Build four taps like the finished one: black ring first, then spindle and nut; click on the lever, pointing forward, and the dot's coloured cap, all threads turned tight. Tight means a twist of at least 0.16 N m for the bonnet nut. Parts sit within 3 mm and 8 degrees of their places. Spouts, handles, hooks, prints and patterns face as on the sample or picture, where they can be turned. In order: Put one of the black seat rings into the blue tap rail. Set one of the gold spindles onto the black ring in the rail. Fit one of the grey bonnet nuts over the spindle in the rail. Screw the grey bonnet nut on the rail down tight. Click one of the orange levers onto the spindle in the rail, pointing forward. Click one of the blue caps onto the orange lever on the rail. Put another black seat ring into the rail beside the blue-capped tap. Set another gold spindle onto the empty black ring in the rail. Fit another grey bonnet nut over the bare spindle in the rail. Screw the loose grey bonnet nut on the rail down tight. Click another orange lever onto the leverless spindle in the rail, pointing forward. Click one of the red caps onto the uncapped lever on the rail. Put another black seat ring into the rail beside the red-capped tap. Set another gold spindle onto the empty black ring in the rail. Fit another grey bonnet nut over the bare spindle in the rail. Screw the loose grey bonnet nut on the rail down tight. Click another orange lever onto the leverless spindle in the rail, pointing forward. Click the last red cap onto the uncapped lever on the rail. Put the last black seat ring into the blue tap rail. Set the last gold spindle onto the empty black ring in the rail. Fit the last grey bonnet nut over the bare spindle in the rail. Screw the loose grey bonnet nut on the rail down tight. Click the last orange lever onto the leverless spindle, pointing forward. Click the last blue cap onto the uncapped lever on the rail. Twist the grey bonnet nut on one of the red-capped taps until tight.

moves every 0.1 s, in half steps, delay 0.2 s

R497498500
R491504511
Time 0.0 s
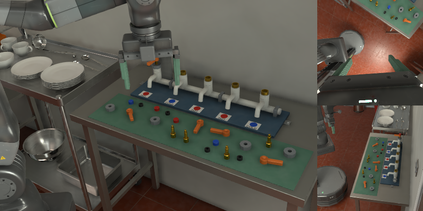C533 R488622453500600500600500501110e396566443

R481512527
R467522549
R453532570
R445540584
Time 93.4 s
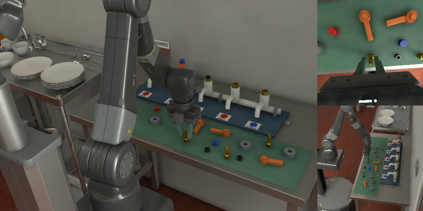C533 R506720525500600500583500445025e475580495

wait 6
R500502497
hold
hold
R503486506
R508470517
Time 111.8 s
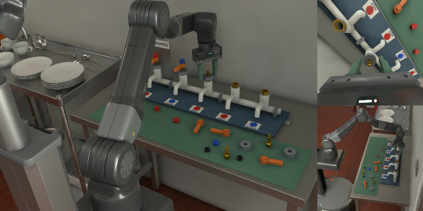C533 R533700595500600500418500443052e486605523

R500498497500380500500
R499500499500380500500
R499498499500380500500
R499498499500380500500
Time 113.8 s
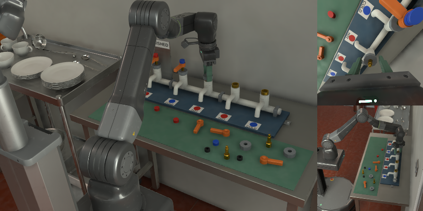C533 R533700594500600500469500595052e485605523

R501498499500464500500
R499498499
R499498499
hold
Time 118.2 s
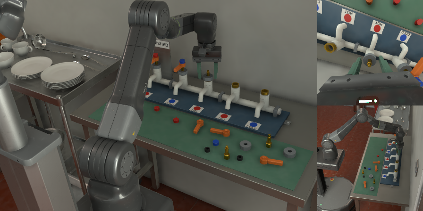C533 R534700594500600500401501516052e485605523

R500498497501386501500
R500498497501380501500
R500498497500380500500
R499498499500380500500
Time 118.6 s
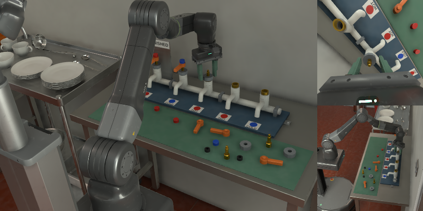C533 R534700594500600500425500434052e486605523

R499498499500380500500
R501498499500380500500
R500498497500380500500
R499500499500380500500
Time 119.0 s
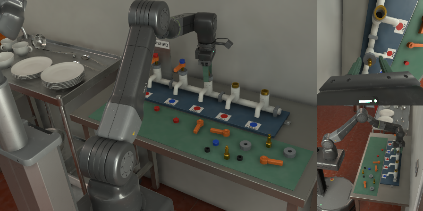C533 R534700594500600500504500400052e486605523

R499498499500380500500
R499498499500380500500
R500498497500380500500
R500498497500380500500
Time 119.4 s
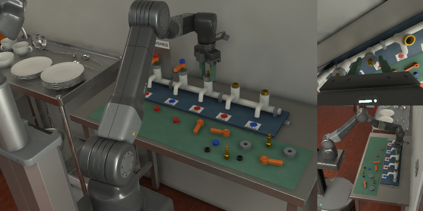C533 R534700594500600500572500431052e486605523

R499498499500380500500
R499498499500380500500
R499500499500378500500
R500500497500378500500
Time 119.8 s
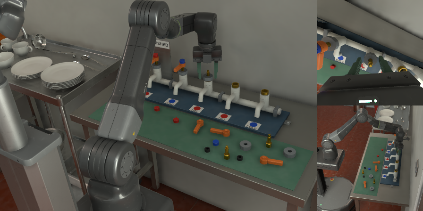C533 R533700594500600500597500523052e486605523

R500498497500380500500
R500498497500380500500
R499498499500380500500
R499498499500380500500
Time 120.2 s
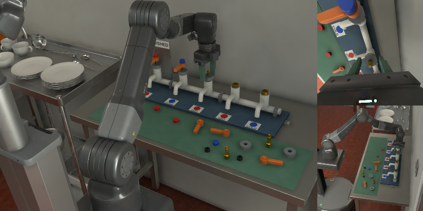C533 R534700594500600500553500585052e486606523

R499498499500382500500
R500498497501388501500
R500498497501398501481
R500498497500430500500
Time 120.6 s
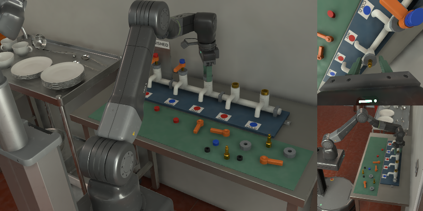C533 R533700594500600499469501595052e486606524

R499498499500464500500
hold
hold
hold
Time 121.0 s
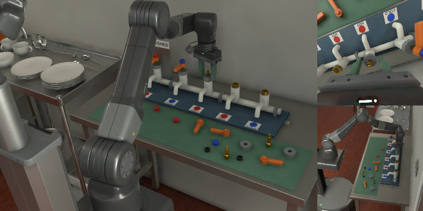C533 R534700594500600500432500573039e486606523

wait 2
R500498500500538500500
R500498500500580500500
R500498500501606499500
R501498499501616499500
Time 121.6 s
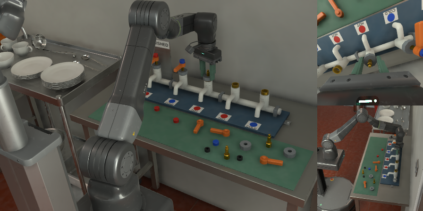C533 R533700594500600499446500584039e486606524

R500498497500620500500
R500498497500620500500
R500498497500620500500
R499498496500620500500
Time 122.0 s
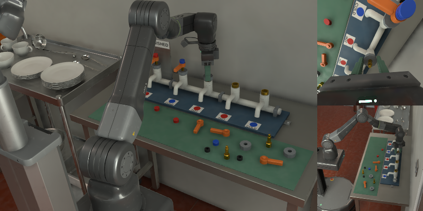C533 R533700595500600500527500596039e486606524

R499498496500620500500
R499498496500620500500
R499498496500620500500
R497498494499622501500
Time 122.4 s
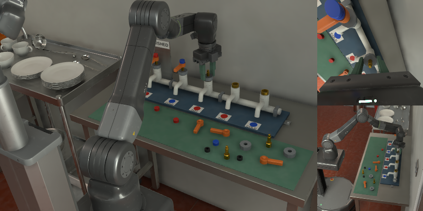C533 R534701595500600500592500540039e486606523

R497498494499622501500
R497498494499620501500
R497498494499620501500
R494498494499620501500
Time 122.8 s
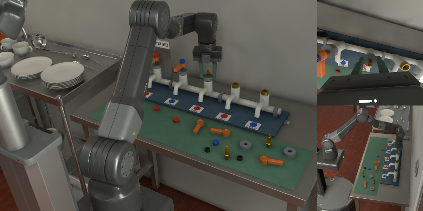C533 R534701595500600501589500454039e486605523

R494498494499620501500
R494498494499620501500
R494498497500620503500
R494498497500620503500
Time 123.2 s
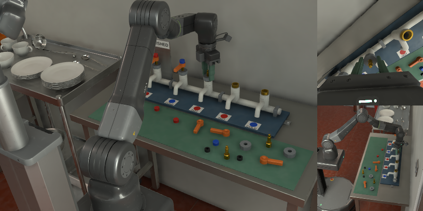C533 R534701595501600500510500401039e486605523

R494498497500620500500
R494498497500622500500
R494498500500622500500
R494498500501620501500
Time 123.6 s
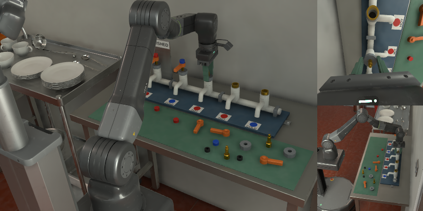C533 R534701594501600500438500422039e486605523

R494498500501612501500
R497498500500600500513
R497498500500568500500
R497498500501536501500
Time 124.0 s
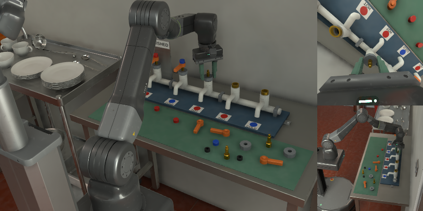C533 R534701594500600500400500495039e486606524

hold
R499498499501504499500
hold
R499498499500500500500
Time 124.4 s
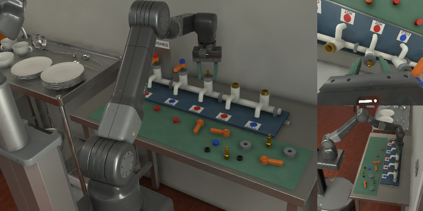C533 R533701594500600500402500519052e486606523

hold
hold
hold
R500498497500464500500
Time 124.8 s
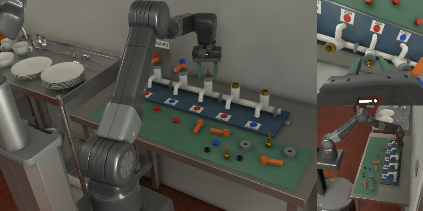C533 R533701594500600500402500520052e486606524

R500498497500426500500
R499498499500402500500
R499498499500394500500
R499498499500390500500
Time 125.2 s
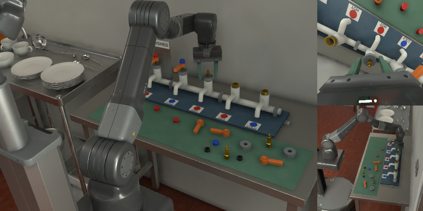C533 R534701594500600500401500485052e486606524

R500498497501390501500
R500498497501390501500
R500498497500390500500
R499498499500390500500
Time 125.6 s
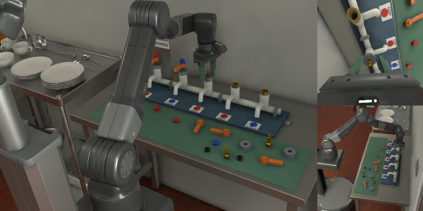C533 R534701594500600500442500418052e486605523

R499498499500390500500
R500498500500388500500
R499498499500388500500
R499500499500390500500
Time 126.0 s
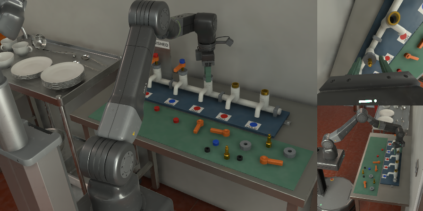C533 R534701594500600500520500402052e486606523

R500498497500390500500
R500498497500390500500
R500498497501390501500
R499498499501390501500
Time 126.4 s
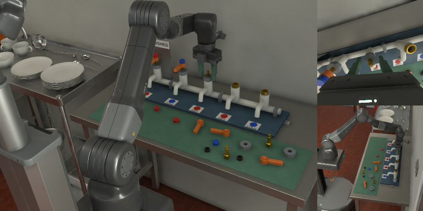C533 R534701594500600500585500447052e486606523

R499498499500388500500
R499498499500388500500
R500500497500390500500
R500500497500396500500
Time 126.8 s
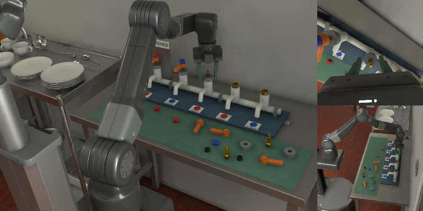C533 R533701595499600500594501535052e486606524

R500498497500408500481
R499498499501438499500
R500498497501468499500
R499498499500488500500
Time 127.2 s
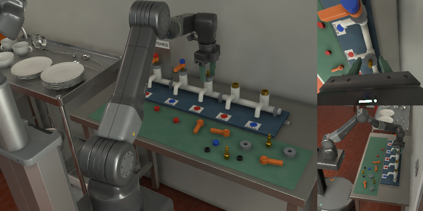C533 R534701594500600500557501582052e486606524

hold
hold
hold
hold
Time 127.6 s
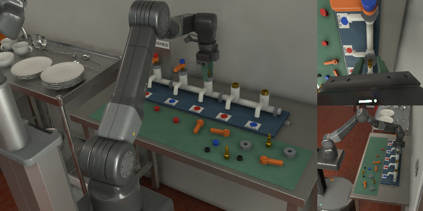C533 R534701595500600500549500587039e486606524

R499498496499528501500
R499498496499560501500
R499498496499588501500
R499498496500606500500
R499498496500614500500
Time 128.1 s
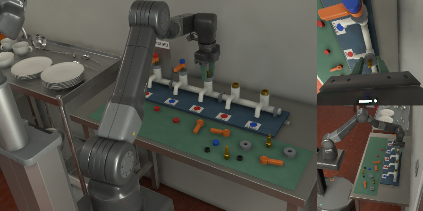C533 R534701595500600500577500564039e486606524

R499498496499610501500
R496498496499582501500
R496498496500550500500
R496498496500532500500
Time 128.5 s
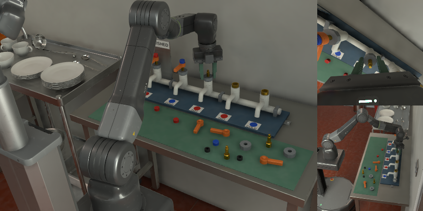C533 R534701595500600500600500496039e486606524

R496498496499528501500
R496498496499528501500
R496498496499530501500
R496498496499542501500
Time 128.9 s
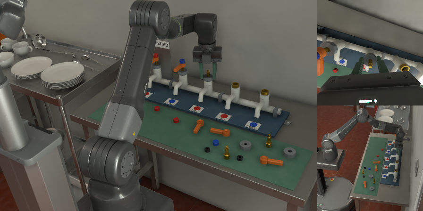C533 R534701595500600500596500473039e486606523

R496498496499554501500
R496498496500560500500
R496498496500558500500
R496498496499546501500
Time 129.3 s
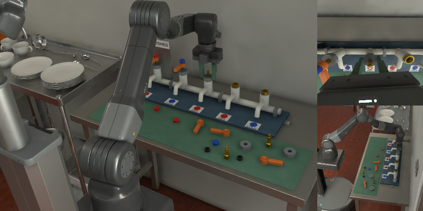C533 R534701595501600501579500439039e486605523

R496498496499532501500
R496498496500524503500
R499498499500498500500
hold
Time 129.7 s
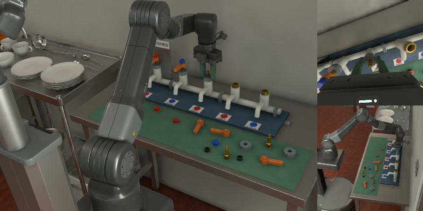C533 R534701595501600500566500425039e486605523

hold
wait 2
R497500497500516500500
R497500497500534500500
R497500497500542500500
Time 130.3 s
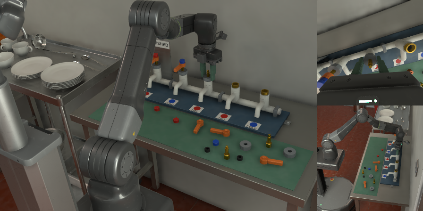C533 R534701595501600501569500427039e486606523

R497500497500538500500
R497500497500524500500
hold
hold
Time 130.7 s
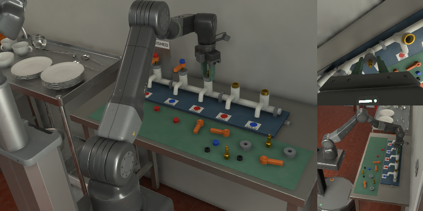C533 R534701595501600501547500412039e486605523

R497500497499512501500
R497500497499526501500
R497500497500540500500
R497500497500552500500
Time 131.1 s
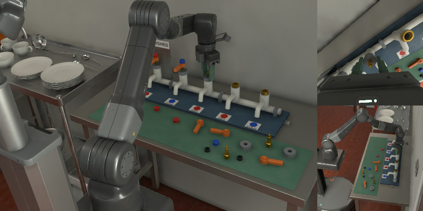C533 R534701595501600500540500408039e486606524

R497500497500560500500
R497500497499562501500
R497500497499560501500
R497500497500560500500
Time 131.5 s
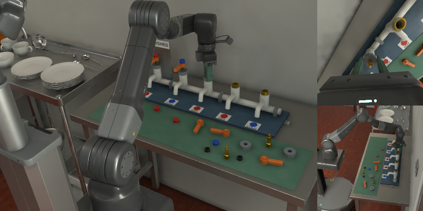C533 R534701595501600500503500400039e486606524

R497500497500560500500
R497500497500562500500
R497500497500562500500
R497500497500560500500
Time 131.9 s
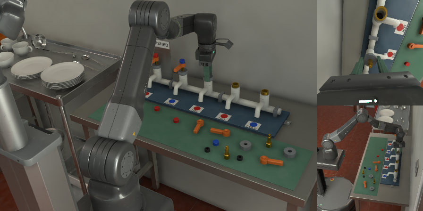C533 R534701594501600500456500410039e486606524

R499500499500562500500
R499498499500500500500
hold
hold
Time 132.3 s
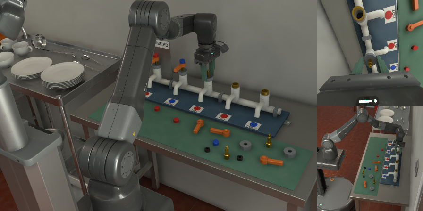C533 R534701595501600499429500430039e486606524

hold
hold
R500498497500502500500
R501500496500518500500
R501500496500534500500
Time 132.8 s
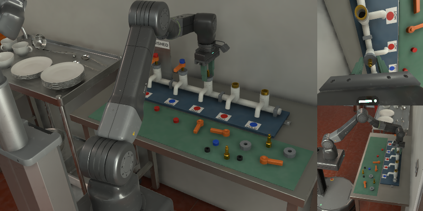C533 R534701595501600499438500422039e486606524

R501500496500542500500
R501500496500540500500
R500500497500526500500
hold
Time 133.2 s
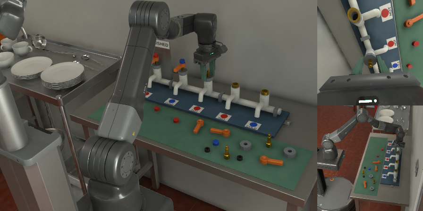C533 R534701594501600499422500437039e486606524

R499500499
hold
R499500499500496500500
R499500499500468500500
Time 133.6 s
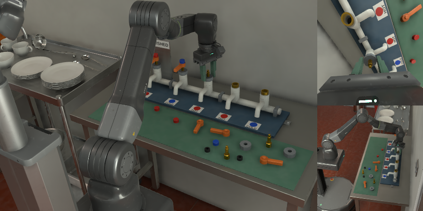C533 R534701594501600499418500443039e486606524

R499500499500434500500
R499500499501410499500
R499500499500400500500
R499500499500396500500
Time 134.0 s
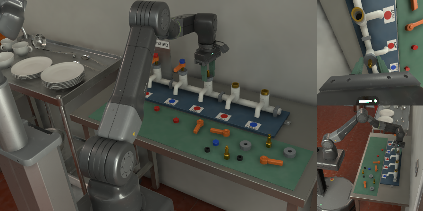C533 R534701594501600499446500416039e486606524

R499500499500396500500
R497500497500396500500
R497500497500396500500
R497500497500396500500
